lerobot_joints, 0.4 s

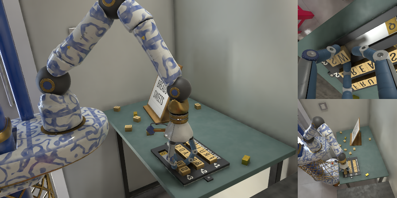R joints 28 41 -18 111 16 33 -84, 365 -296 36, -6 -1 -100, 88 47 -6, 29, tips 0 -25 147, 16 10 144, -22 12 146. Torso joints 531. Base. Camera 8 -851 523, 40 84 -36, 88 -46 -8
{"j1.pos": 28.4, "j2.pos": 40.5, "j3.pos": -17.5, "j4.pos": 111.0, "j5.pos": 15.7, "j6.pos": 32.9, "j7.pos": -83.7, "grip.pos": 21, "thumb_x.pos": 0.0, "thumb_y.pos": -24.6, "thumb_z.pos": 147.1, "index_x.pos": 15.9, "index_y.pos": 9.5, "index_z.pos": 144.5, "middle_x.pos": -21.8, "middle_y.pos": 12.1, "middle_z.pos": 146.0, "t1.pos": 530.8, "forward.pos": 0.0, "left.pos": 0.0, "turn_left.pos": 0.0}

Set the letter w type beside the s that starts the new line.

{"j1.pos": 32.7, "j2.pos": 39.2, "j3.pos": -14.1, "j4.pos": 113.8, "j5.pos": 18.2, "j6.pos": 28.2, "j7.pos": -88.0, "grip.pos": 10, "thumb_x.pos": 0.0, "thumb_y.pos": -19.4, "thumb_z.pos": 145.1, "index_x.pos": 15.6, "index_y.pos": 9.4, "index_z.pos": 144.4, "middle_x.pos": -17.8, "middle_y.pos": 7.1, "middle_z.pos": 145.0, "t1.pos": 530.7, "forward.pos": 0.2, "left.pos": -0.1, "turn_left.pos": 0.0}
